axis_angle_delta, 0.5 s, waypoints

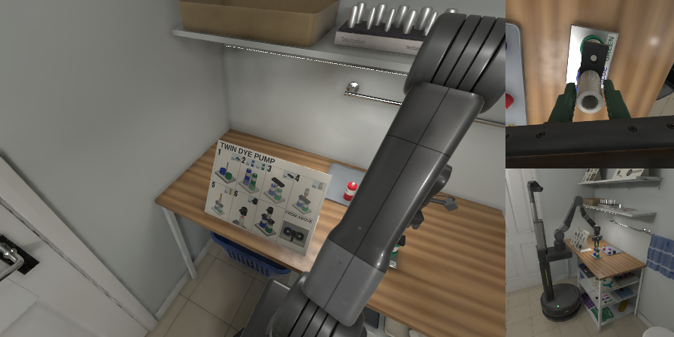R 476 -145 149, 0 0 -100, -96 -27 0, 35. Base. Head 29 43. Camera -95 39 781, 64 35 -68, 48 -88 0

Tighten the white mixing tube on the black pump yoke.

position: -0.1 -0.1 0.0; rotation: 0.01 0.01 1.00 4.0; gripper: 1.3
base: 0.0 0.0 0.0
